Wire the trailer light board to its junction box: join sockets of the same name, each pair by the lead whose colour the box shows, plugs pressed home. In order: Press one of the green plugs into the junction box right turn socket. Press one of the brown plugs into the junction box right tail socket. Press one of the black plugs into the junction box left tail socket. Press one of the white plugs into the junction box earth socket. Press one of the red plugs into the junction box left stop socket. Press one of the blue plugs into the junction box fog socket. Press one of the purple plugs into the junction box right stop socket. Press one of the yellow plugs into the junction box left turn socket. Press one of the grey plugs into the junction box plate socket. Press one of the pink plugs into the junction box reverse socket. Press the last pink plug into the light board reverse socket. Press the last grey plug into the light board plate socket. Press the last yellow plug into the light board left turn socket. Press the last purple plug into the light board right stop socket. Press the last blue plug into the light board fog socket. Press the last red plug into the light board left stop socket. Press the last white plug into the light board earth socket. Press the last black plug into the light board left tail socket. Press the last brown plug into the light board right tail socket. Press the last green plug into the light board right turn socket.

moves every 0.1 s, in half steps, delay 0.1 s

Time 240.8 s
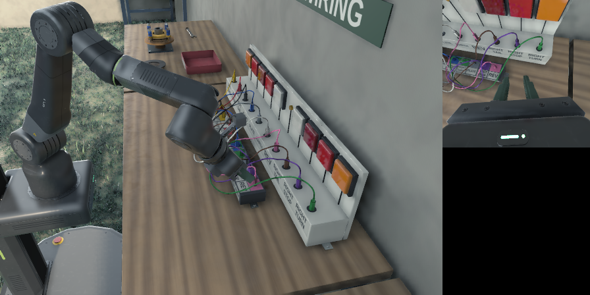C535 R510635416557577529546500411030e408554446

R388502545500516500500
R403500539501514503500
R431500527501510503500
R459502517499506502500
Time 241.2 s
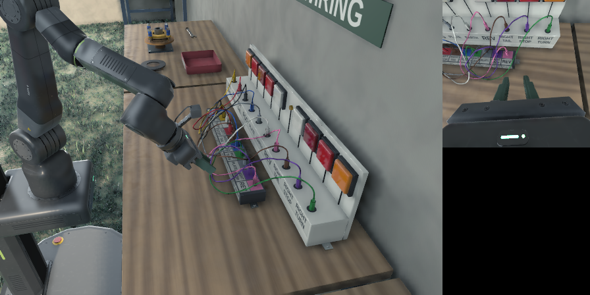C535 R488635425560576523536500407030e387543456

R482502509
R493500505
R497498501
hold
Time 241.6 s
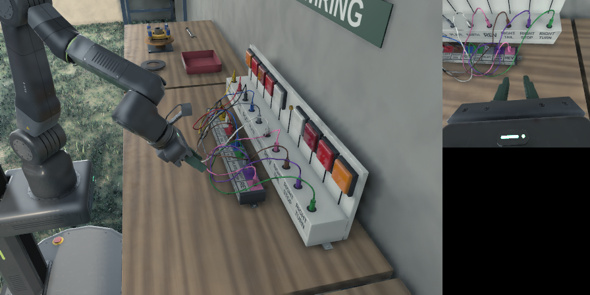C535 R484636426560577521534500406030e382541459

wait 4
R500500500
hold
hold
hold
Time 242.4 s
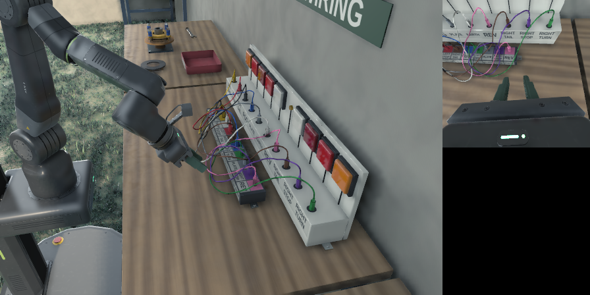C535 R484636426560577521534500406030e383541458

hold
hold
hold
hold
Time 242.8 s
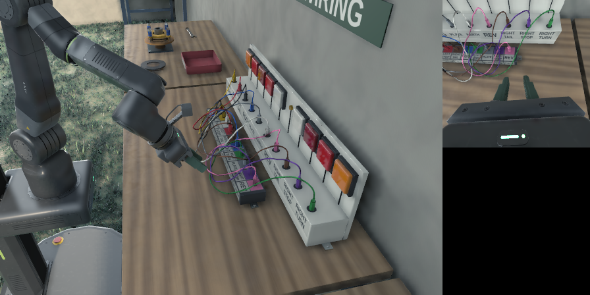C535 R484636426560577521534500406030e383541458

hold
hold
hold
hold
